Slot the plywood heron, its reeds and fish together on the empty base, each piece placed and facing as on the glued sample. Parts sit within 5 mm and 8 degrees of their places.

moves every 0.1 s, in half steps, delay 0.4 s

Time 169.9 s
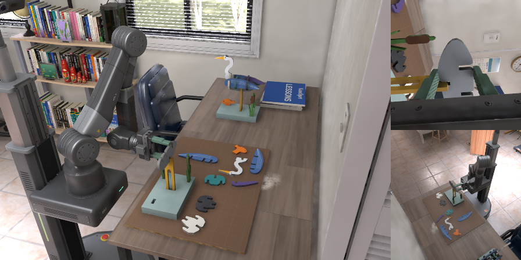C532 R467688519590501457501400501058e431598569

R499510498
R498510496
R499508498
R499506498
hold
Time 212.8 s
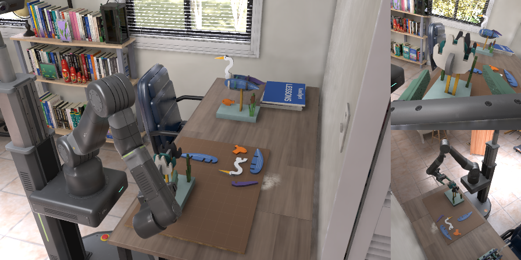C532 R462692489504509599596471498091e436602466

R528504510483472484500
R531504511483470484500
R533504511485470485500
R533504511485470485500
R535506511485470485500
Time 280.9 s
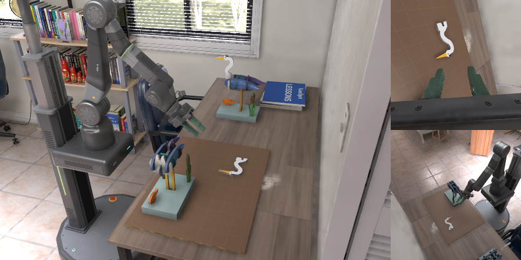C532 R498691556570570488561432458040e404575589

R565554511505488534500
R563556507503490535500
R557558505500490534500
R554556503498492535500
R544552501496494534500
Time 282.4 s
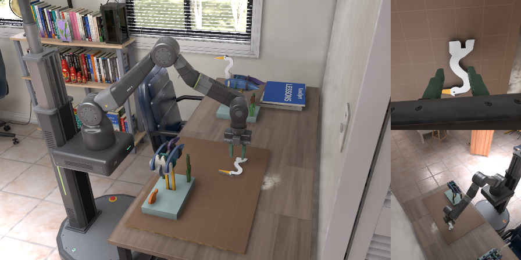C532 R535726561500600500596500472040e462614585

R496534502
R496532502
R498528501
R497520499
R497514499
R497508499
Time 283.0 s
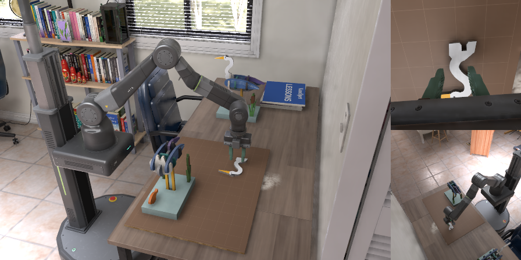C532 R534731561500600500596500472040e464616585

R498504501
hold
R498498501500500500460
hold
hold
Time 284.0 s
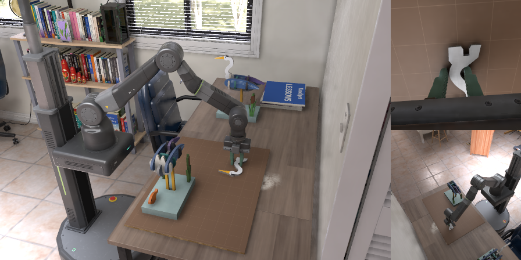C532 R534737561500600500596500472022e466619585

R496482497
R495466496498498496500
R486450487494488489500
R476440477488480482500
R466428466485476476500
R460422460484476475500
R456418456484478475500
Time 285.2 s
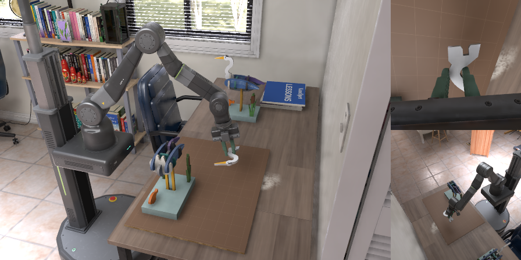C532 R525715552523597489597476495021e446597584

R446434450477482478500
R444438451474484477500
R444442451474484477500
R441446450473484480500
R442450447472484481500
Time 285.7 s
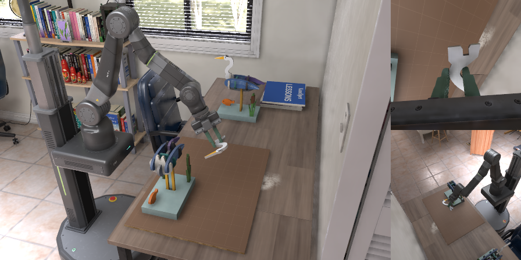C532 R512694539547586480588457519021e423582583

R440454448470486482500
R440458448468486483500
R439460446469488485500
R439464446467490486500
R440468448467490486500
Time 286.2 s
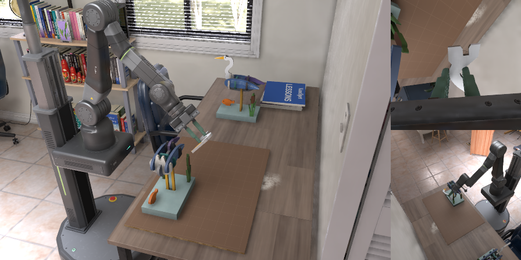C532 R497679526566568470574449544021e404576583

R442472452466490487500
R445476452467490488500
R449478455467490488500
R450480458465490489500
R455482463465488489500
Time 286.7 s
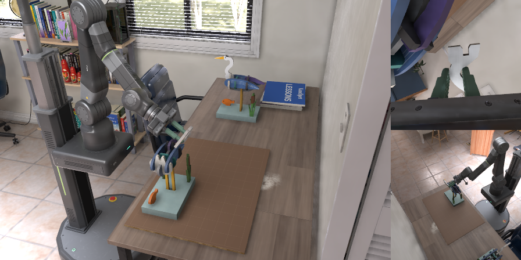C532 R481669512579548461560456567021e394574582

R460486467466488487500
R467492472467486486500
R472496477469486485500
R479506482472484486500
R484518491475482486500
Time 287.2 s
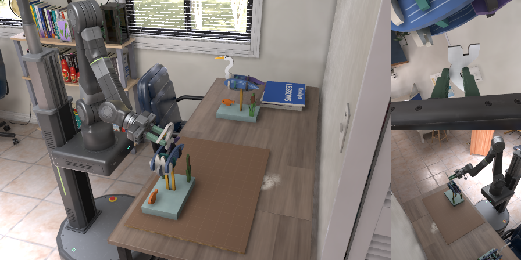C532 R467664500587526458548474584021e393575574

R491526496483486489500
R496528500
R500518504499498498500
hold
hold
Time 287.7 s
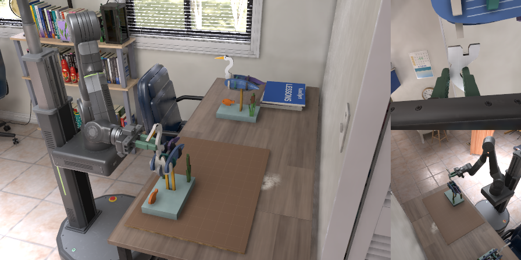C532 R460665494594504467533494594021e397581554

hold
hold
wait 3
R502500504
hold
hold
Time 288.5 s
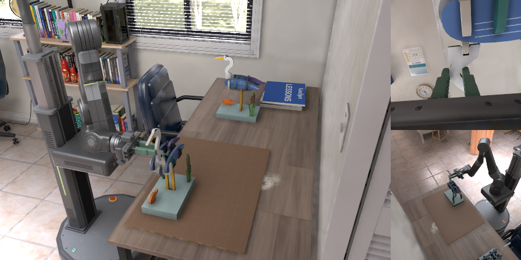C532 R459669494595500470530496595021e399585547

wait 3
R499502503502498499500
R499506503
R499508503
R499508503
R499508503
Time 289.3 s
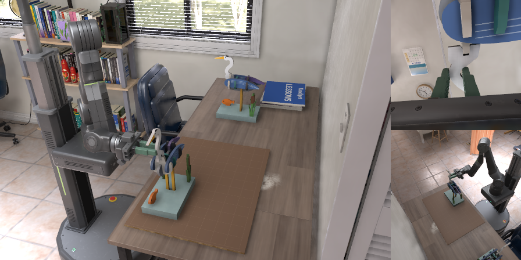C532 R459669494595500470530496595021e399585547

R499508503
R499508503
R499508503
R501508502
R501506502
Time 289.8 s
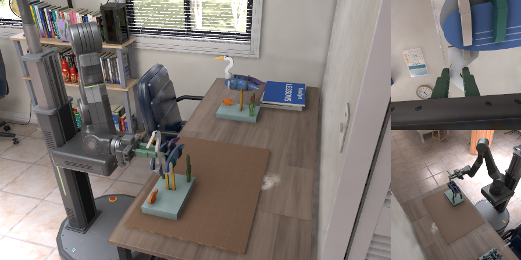C532 R459671494596500471529495595021e400586545

R499506503
R499504503
hold
hold
hold
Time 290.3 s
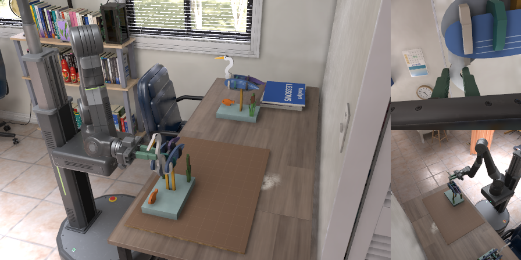C532 R459673494596500470529495595021e401588542

R499500503499500498510
R499500503499500498509
R501500502500500500500
hold
hold
R499498503
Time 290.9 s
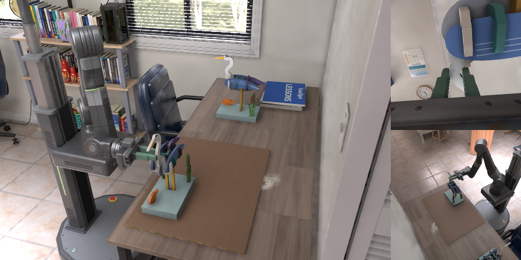C532 R459674494596500470529495595021e401589541

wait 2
R501498506
R502496508
R501496511
R502496512
R504496512
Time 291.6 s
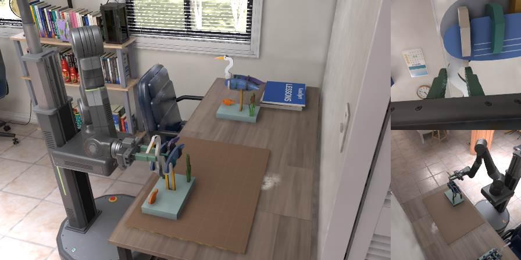C532 R459674494596500470529495595030e401589541

R503496510
R500496509
hold
hold
R501500502
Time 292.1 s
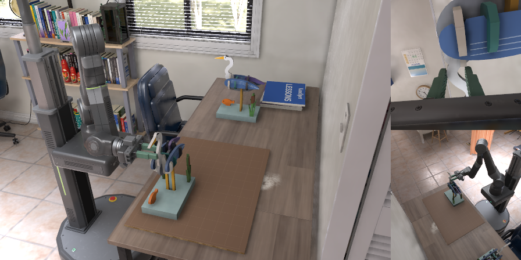C532 R460673497596500470529495595030e402588543

R499500498
R498500496
R498500496
R499502498
R499502498
R498500496
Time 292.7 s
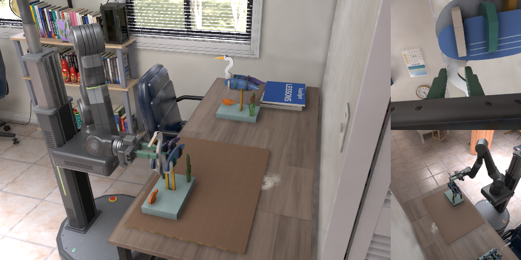C532 R460673497596500470529495595030e402588544

hold
R497500499
R499502498
R499500498
R499500498
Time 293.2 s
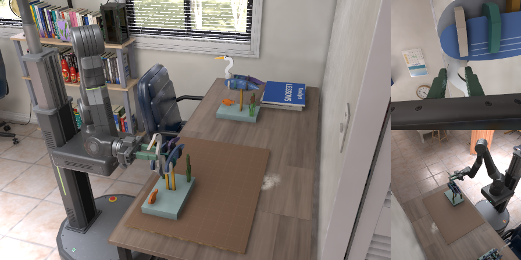C532 R460674495596500470530495595030e402588542

hold
hold
R499498503
hold
hold
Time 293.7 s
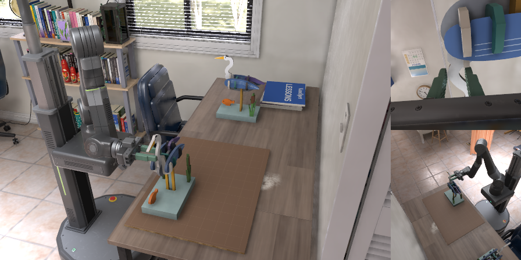C532 R459674494596500470530495595030e401589542

R483498507
R464496513501500502506
R448488517499502503500
R438478520497502504530
R437470522499496503500
R440468523500490500500
R450472520501494497500
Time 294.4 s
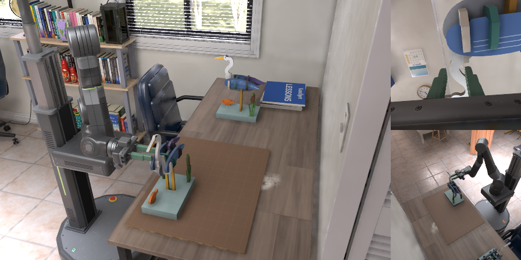C532 R454674496595501470530495595030e399588542

R457476516500500496500
R468480513501504497500
R475486509499504498500
R488492507
R496498502500502500500
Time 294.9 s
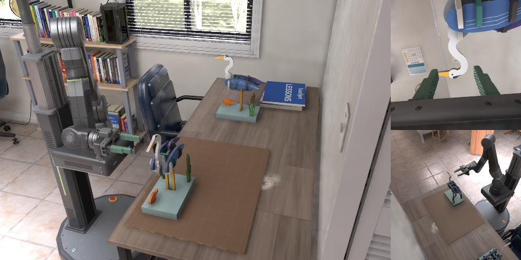C532 R439667501596501473527495596060e385582549

hold
R501500502
hold
hold
hold
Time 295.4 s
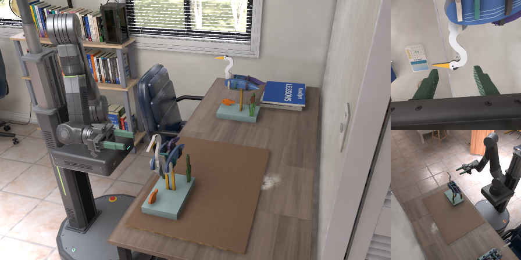C532 R434664502596500470530495595060e381580552

hold
hold
hold
hold
hold
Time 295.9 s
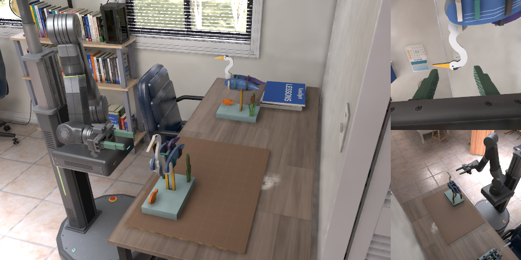C532 R434664502596500470530495595060e381580552

hold
hold
hold
hold
hold
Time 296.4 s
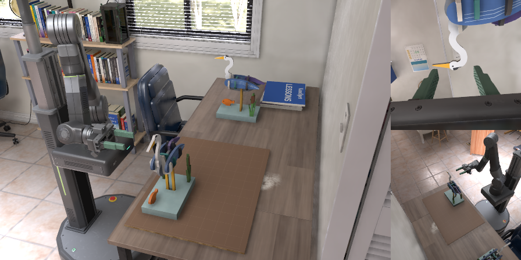C532 R434664502596500470530495595060e381580552

done
